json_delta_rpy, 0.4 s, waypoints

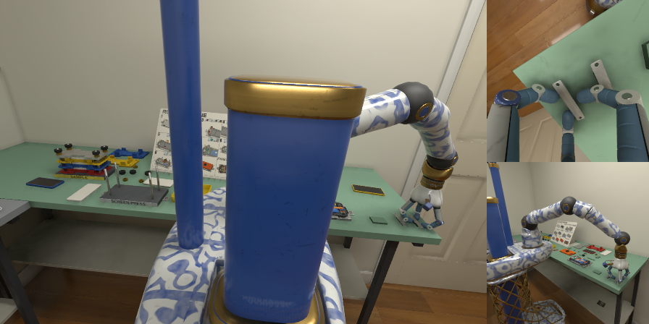R 310 -543 1, 0 -1 -100, 86 51 -1, 30, tips 0 -23 132, 20 12 132, -20 12 132. Base. Camera -432 29 504, 92 6 -40, 9 -100 5

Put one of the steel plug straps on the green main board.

{"arm": {"position": {"x": 0.0, "y": 0.0, "z": 4.0}, "rotation": {"roll": 0.4, "pitch": 0.5, "yaw": 0.0}, "grip": 0.15, "thumb": {"thumb_x": 0.0, "thumb_y": 6.0, "thumb_z": 0.0}, "index": {"index_x": -5.6, "index_y": -2.7, "index_z": -0.4}, "middle": {"middle_x": 5.0, "middle_y": -3.0, "middle_z": 0.0}}, "base": {"forward": 0.0, "left": -0.4, "turn_left": 0.0}}
